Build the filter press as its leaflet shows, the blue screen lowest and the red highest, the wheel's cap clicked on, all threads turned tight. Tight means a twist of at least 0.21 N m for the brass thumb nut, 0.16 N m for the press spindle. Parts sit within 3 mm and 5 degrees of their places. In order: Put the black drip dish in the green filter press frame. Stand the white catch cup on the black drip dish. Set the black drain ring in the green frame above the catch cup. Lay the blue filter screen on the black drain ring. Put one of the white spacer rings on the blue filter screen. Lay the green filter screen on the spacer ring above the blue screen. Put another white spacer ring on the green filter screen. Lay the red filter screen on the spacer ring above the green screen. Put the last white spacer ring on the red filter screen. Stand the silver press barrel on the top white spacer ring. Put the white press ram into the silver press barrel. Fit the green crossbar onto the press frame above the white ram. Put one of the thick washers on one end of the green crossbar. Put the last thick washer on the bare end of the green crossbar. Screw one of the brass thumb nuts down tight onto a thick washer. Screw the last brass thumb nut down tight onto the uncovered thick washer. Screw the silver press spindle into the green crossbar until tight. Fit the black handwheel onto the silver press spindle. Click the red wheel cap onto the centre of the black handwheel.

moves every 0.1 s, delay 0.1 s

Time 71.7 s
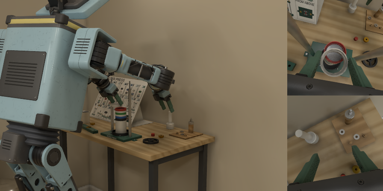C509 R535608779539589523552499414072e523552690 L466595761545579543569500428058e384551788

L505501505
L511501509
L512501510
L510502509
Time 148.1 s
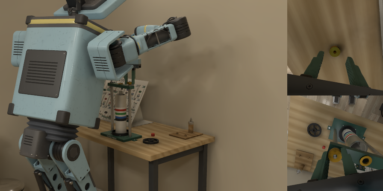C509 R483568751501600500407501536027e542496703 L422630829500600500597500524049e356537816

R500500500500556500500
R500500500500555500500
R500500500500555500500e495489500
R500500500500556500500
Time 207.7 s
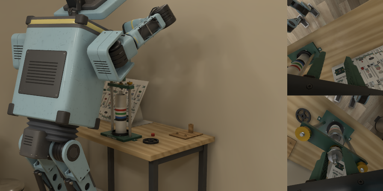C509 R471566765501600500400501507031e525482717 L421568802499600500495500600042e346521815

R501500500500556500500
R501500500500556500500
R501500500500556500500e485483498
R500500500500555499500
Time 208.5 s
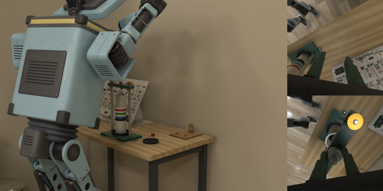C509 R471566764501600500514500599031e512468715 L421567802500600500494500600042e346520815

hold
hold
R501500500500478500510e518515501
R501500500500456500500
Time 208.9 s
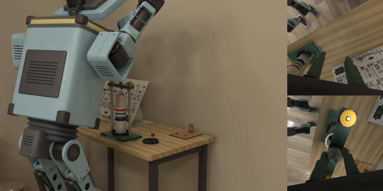C509 R471566764501600500525500597031e511467715 L421567802500600500495500600042e346520815

R501500500500447500500
R500501500500447499500
R499501500500447500500e513516502
R499500500500447500500
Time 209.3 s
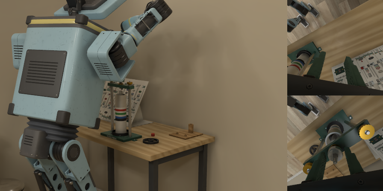C509 R471566765502600500455500589041e520476716 L421567802500600500494500600042e346520815

R500500500500447500500e510513501
R501500501500447500500
R500500501500447500500
R499501500500447500500e508514502
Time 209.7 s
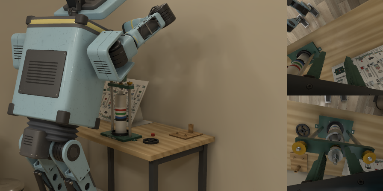C509 R471566765501600501405501531041e525482717 L421567802500600500494500600042e346520815

R500500500500447499500
R500500500500447499500e506510502
R500500500500447500500
R499500500500447500500e505512502
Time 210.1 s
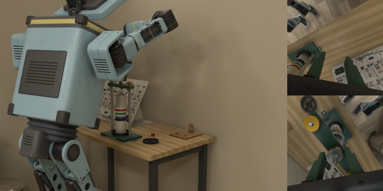C509 R471566765501600501411502454041e528488718 L421567802500600500495500600042e346521815

R500500500500447500500
R500500500500447500500e503510502
R500501500500447500500
R500500500500447499500
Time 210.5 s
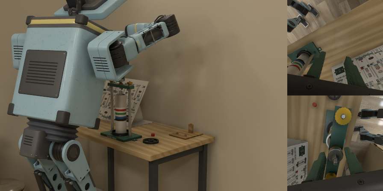C509 R471566765501600501470501405041e530493719 L421567802500600500494500600042e346521815

R500500500500447499500e503510502
R500500500500447500500
R500501499500447500500e502508501
R500501499500447500500
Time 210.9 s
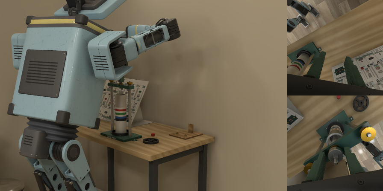C509 R470566765501600500547500412041e532498719 L421567802500600500494500600042e346520815

R499499500500446500500e502507501
R500500500500446500500
R500500500500447500500e502507501
R500501500500447500500
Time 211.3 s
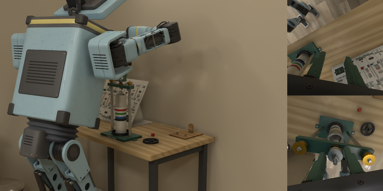C509 R470566765501600500596499472041e533502720 L421567802500600500494500600042e346521815

R500500500500447500500e501507501
R500499500500454500483
R500500500500492500500
R500501500500532500500e499496500
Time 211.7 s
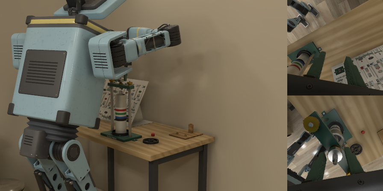C509 R470566765501600500589499545036e533505720 L421567802500600500494500600042e346520815

R500501500500552500500
R500501500500557500500e498490499
R500501500500557500500
R500501500500556500490
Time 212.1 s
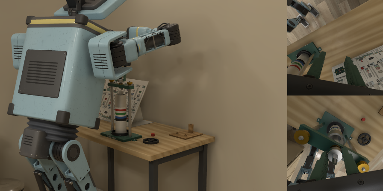C509 R470566765501600500599499484031e533502720 L421567802500600500495500600042e346521815

R500501500500555500500e497491499
R500501500500555500500
R500501501500556500500e496488499
R500501501500556500500
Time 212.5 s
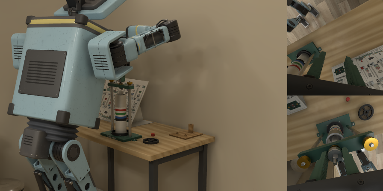C509 R470566765501600500555500417031e532498719 L421567802500600500494500600042e346520815

R500501501500556500500
R500501501500556500500e495488499
R500501501500556500500
R500501501500555500500
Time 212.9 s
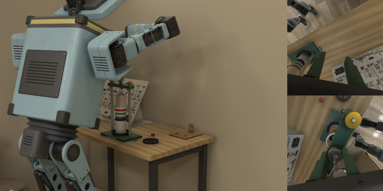C509 R471566765501600500476501403031e530494719 L421567802500600500495500600042e346521815

R500501501500556500500e495489499
R500501501500556500500
R500501501500556500500e494487499
R501501501500556500500
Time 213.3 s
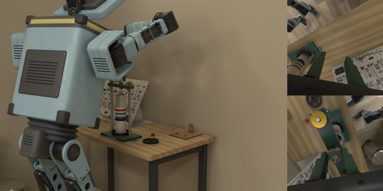C509 R471566765501600500412501452031e528489718 L421567802500600500494500600042e346520815

R501501501500555500500e492487499
R501501501500555500500
R501501501500556500500e490484498
R501501501500556500500
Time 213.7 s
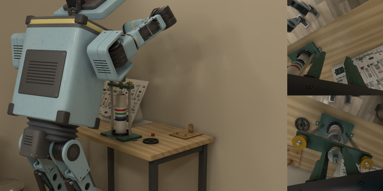C509 R471566765501600500405501532031e525483718 L421567802500600500494500600042e346520815

R501501500500556500500
R501501500500556500500e487483498
R501501500500555499500
R501501500500555499500
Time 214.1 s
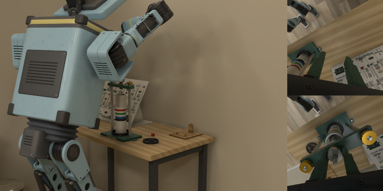C509 R471566764501600500460501592031e521477716 L421567802500600500494500600042e346521815

R501501500500556500500e482483499
R501501500500552500500
R501501500500533499500
hold
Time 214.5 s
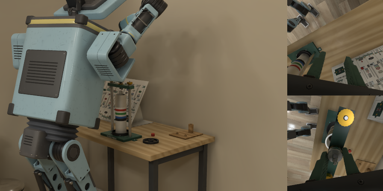C509 R471566764501600500539500592031e514469715 L421567802500600500494500600042e346521815

hold
hold
R501501500500477500510
R501501500500454500509e514514502
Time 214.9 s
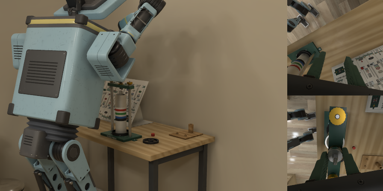C509 R471566764501600500548499587031e512468715 L421567802500600500494500600042e346521815

R501501500500444500500
R500500500500443499500
R499500500500444500500e514516502
R499500501500445500500
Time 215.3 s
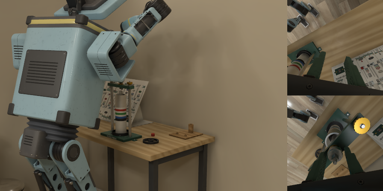C509 R471567764502600500476500597040e520476716 L421567802500600500495500600042e346521815

R500500501500445500500
R500501500500445500500e511516502
R500500500500444500500
R500499500500444500500e509514501
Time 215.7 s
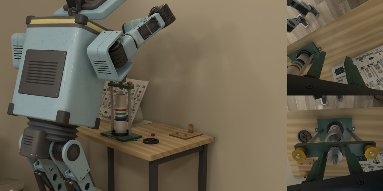C509 R471567765501600500412501548040e525482717 L421567802500600500494500600042e346520815

R500500500500444500500
R500500501500445500500e507512501
R500501500500445500500
R499500500500444500500e505512502
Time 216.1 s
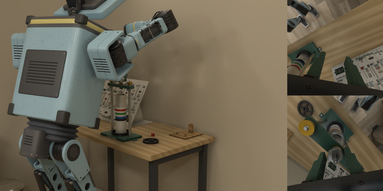C509 R471567765501600500405501468040e528489718 L421567802500600500494500600042e346520815

R499500500500444500500
R500500500500445499500e503509502
R500501500500445500500
R500500500500444500500e504510501
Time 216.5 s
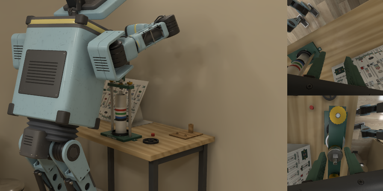C509 R470567765501600500459501409040e530494719 L421567802500600500495500600042e346521815

R500500500500444500500
R500500500500444500500e503509501
R500500500500445500500
R500500500501445500500e501506501
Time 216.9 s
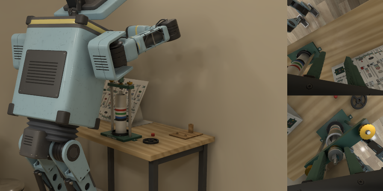C509 R470567765501600500540500409040e532498720 L421567802500600500494500600042e346521815

R500501499500444500500
R500500499500444500500
R500500500500444500500e502508501
R500500500500445500500
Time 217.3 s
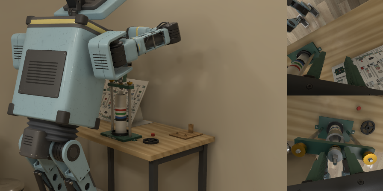C509 R470567765501600500595499468040e533502720 L421567802500600500494500600042e346521815

R500500500500445500500e501506501
R500501500500452500483
R500500500500490500500
R500500500500531500500e499495499
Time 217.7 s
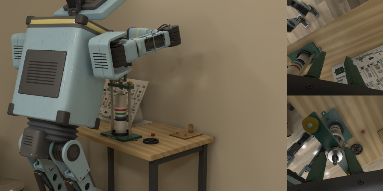C509 R470567765501600500590499544038e533505721 L421567802500600500494500600042e346521815

R500500500500552500500
R500500500500556500500
R500500500500556500500e498491499
R500500500500556500490
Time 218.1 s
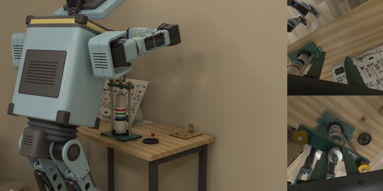C509 R470567765501600500599499484031e533503720 L421567802500600500494500600042e346520815

R500500500500556500500
R500500501500556500500e497489499
R500500501500556500500
R500500501500556500500
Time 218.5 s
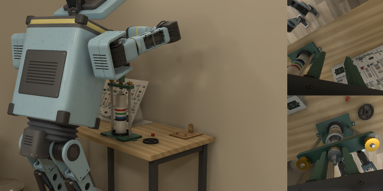C509 R470567765501600500555500416031e532499720 L421567802500600500495500600042e346520815

R500500501500556500500e496489499
R500500501500555500500
R500500501500555500500
R500500501500556500500e496488498
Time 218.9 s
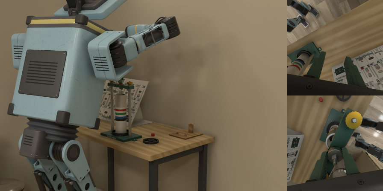C509 R470567765501600500476500403031e531495719 L421567802500600500495500600042e346521815

R500500501500556500500
R500500501500556500500e495487498
R500500501500556500500
R500500501500556500500e494487499
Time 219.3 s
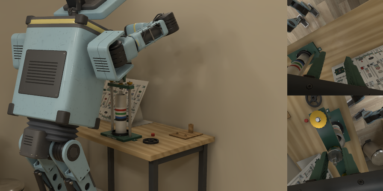C509 R471567765501600500412501452031e529490719 L421567802500600500494500600042e346520815

R501500501500555500500
R501500501500555500500e491484498
R501500501500556500500
R501500501500556500500
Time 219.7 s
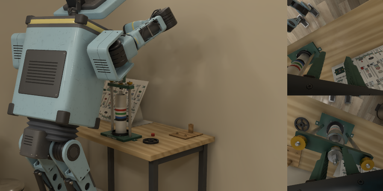C509 R471567765501600500405501532031e526484718 L421567802500600500494500600042e346520815

R501500500500556500500e489484498
R501500500500556500500
R500500500500556500500
R500500500500556500500e485482498
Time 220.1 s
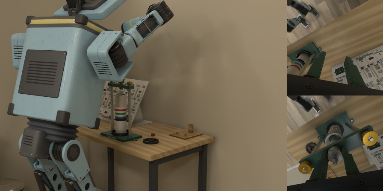C509 R471567765501600500460500592031e521478717 L421567802500600500494500600042e346521815

R500500500500555500500
R500500500500552500500
R500500500500533500500
R500500500500512500500
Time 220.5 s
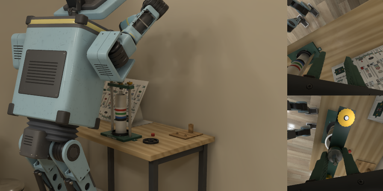C509 R471567764501600500539499592031e515471716 L421567802500600500494500600042e346520815

hold
hold
R500500500500477500510e505505501
R501500500500454499500
